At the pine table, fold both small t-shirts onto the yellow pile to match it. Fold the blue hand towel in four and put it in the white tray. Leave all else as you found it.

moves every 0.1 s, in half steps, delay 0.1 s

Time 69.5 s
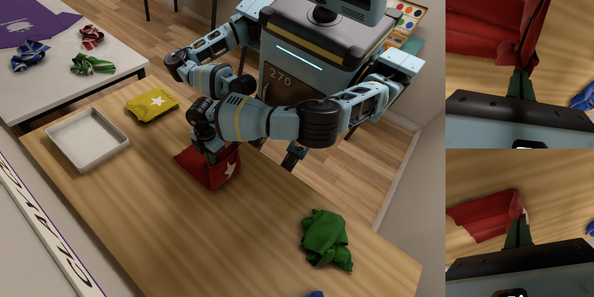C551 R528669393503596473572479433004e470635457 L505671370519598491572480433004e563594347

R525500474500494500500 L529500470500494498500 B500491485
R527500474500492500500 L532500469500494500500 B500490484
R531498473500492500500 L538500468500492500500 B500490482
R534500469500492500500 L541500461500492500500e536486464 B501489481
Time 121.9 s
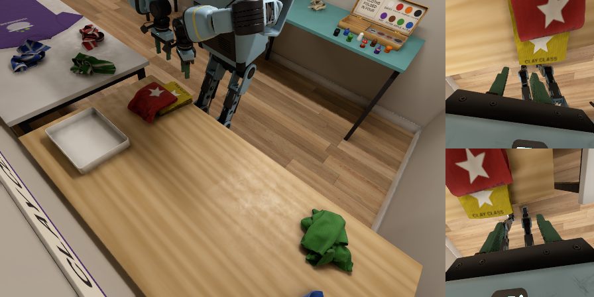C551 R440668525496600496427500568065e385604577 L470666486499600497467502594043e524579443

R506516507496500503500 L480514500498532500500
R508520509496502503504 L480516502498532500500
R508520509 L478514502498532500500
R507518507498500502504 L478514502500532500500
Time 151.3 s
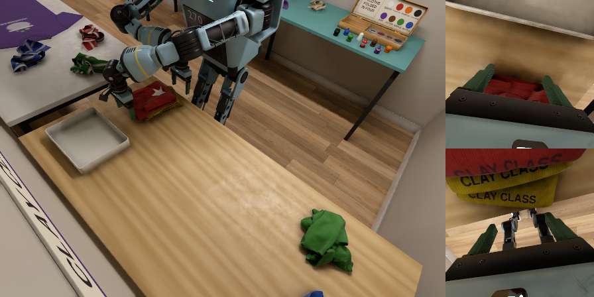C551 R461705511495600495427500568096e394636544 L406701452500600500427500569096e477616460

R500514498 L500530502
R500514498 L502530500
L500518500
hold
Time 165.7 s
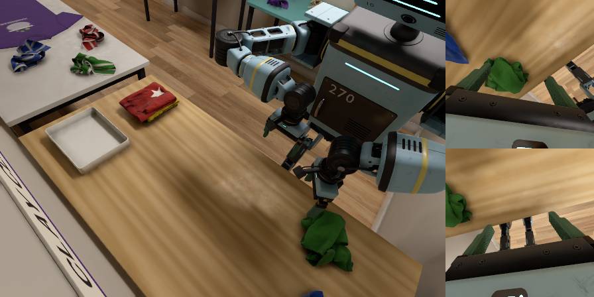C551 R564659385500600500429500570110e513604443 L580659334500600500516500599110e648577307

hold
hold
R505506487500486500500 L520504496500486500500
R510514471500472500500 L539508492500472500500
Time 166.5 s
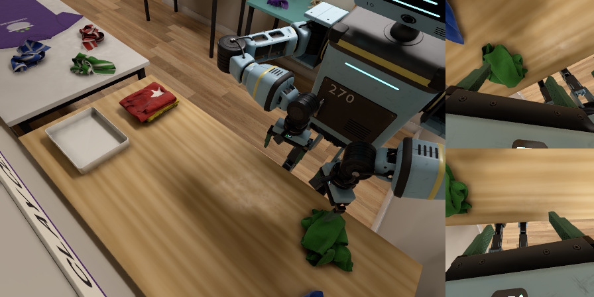C551 R567663376500600500412500547110e517606434 L592662331499600500488500599110e658577303

R513514465498468500500 L549510488500468498500e539492490
R513514465498466500500 L549510488500466500500e539492492
R511516465500466500500 L547510490500466500500
R511516465500468500500 L547510490500468500500
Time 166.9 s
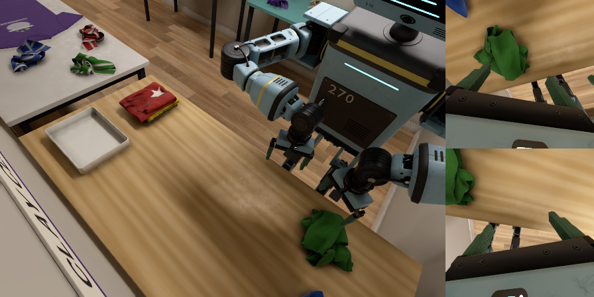C551 R570667368500600500402500521110e520608427 L603664329499600500461500592110e667576301

R514518467500468498500 L547512490502468500500
R514516467500468498500 L547510490502468498500e549514488
R511514465498468500500 L547510488500468498500e551524488
R511516465498468500500 L547510488500468500500e553524491
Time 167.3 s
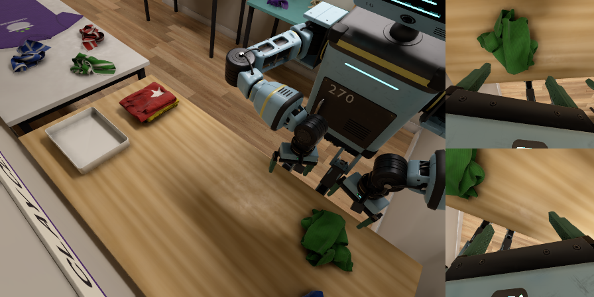C551 R572670361500600500400500500110e524610421 L612666327500600500443500582110e677579299

R513516465500468500500 L547510490500468500500e556526493
R512514469500470500500 L545508491500470500500e554526495
R507512482500480500500 L529508494500482498500e534524495
Le512510498
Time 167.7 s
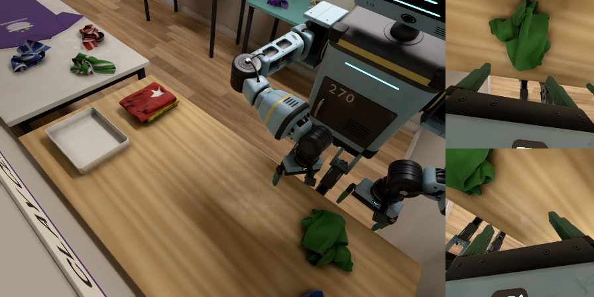C551 R574673355500600500402500480110e528611416 L621668325500600500427500569110e688584298

R500498498
L498500500500500500500
R499500496 L497504496
R491510475 L483516485
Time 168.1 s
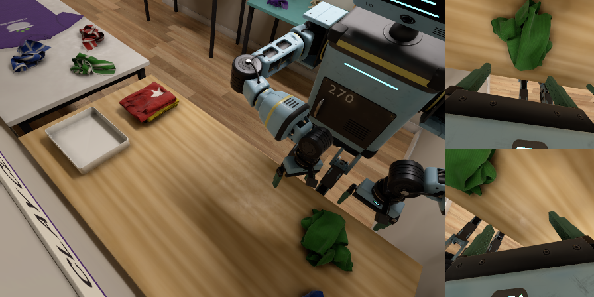C551 R574673355500600500402500479110e528611416 L621668324500600500427500568110e687584298

R482520453 L466530474
R476524444 L457538468
R476524442 L457538468
R478524441 L459538468e459516500
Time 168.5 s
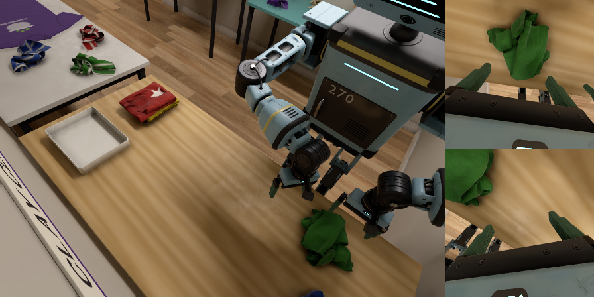C551 R570677343500600501402500479110e533613410 L613675318500600500427500569110e680588297

R480522443 L459538468e460516502
R478522443 L459538468e460520502
R479522445 L459534470e464522503
R487516466 L476522482e478516502
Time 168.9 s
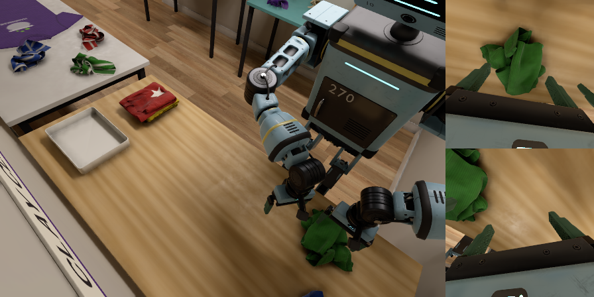C551 R565683331500600501402501479110e542615403 L604684312501600500427500569110e671593297

L491504494e494502501
hold
hold
hold
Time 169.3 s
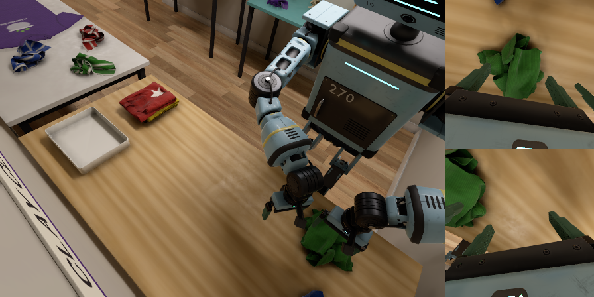C551 R565683330500600500402500479110e543615403 L603684311500600500427500569110e670593298

hold
R502498518500514500486 L515502503500500500486
R504496538500528500472 L529504504500500500471
R504494548500532500500 L536506507
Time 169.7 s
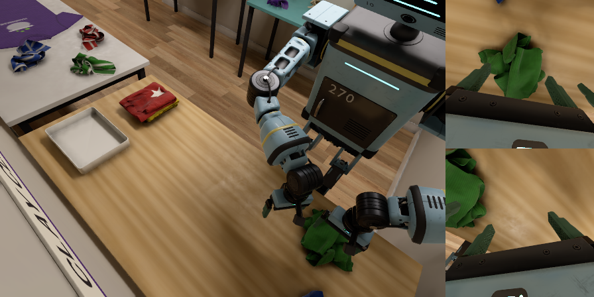C551 R565682334500600500401500489093e540615405 L606685311500600500427500569095e673593297

R506496548500532500475 L536506507500500500472
R505496546500534500500 L536506505
R505496546500534500486 L536506505500500500485
R505494546502532500500 L536506507
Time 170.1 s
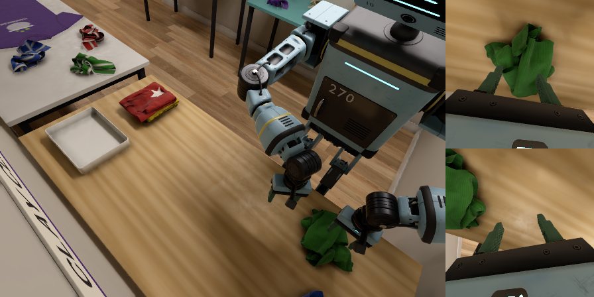C551 R566681344500600499401500514055e532615412 L614686312500600500427500569053e680594297

R505496546502532500485 L536506507500500500485e540518498
R503496546500532500500 L536506505
R505496544500530500500 L536508505
R503496526502520500500 L521502502
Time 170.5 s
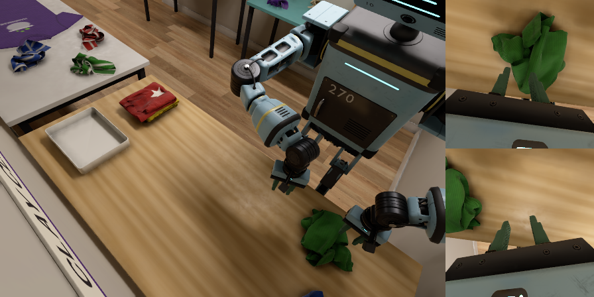C551 R567680353500600499407500537040e527615419 L621687314500600500427500569038e688596296

hold
R500500500
hold
L500502500
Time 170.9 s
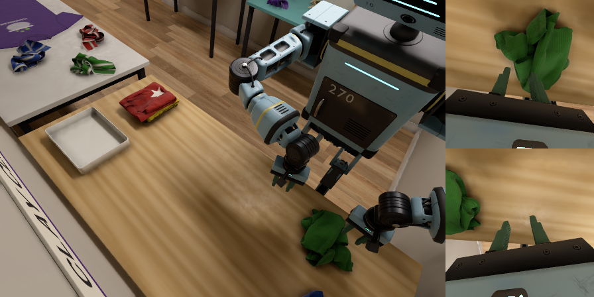C551 R567680355500600500408500540040e527615419 L622687314500600500427500569038e688596296

L500510500
L502522498
L501528496
L501528496
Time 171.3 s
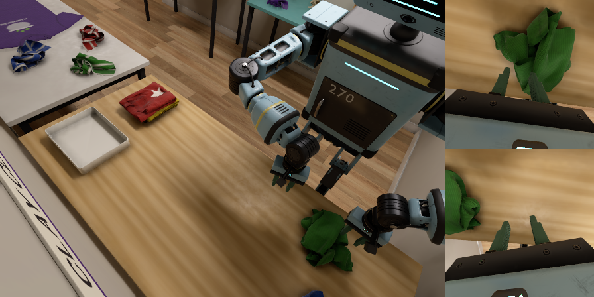C551 R567680355500600500408500540040e527615419 L623691313500600500427500569038e688598296

L501526496
L502526498
L502526498
L502526498
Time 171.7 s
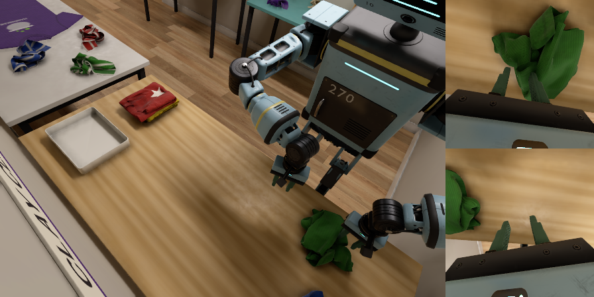C551 R567680355500600500408500540040e527615419 L623697313500600500427500569038e686601296

L502516498
hold
hold
L500500500500500500492
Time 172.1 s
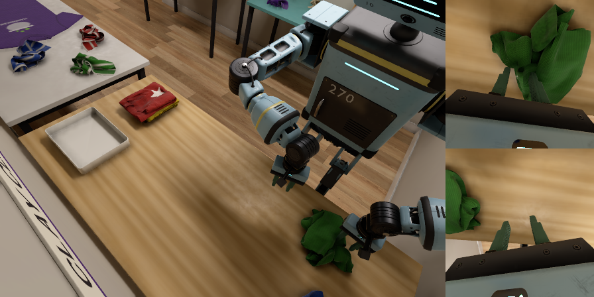C551 R567680355500600500408500540040e527615419 L623699312500600500427500569038e686602296

hold
L498500500
hold
hold
